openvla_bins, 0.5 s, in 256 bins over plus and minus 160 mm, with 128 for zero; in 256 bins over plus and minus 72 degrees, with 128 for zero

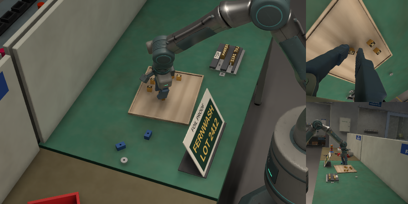R 26 -48 1717, -3 49 87, -25 -85 47, 22. Base. Camera 1225, -3 -71 -70

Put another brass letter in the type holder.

128 132 136 128 129 129 62 128 128 128
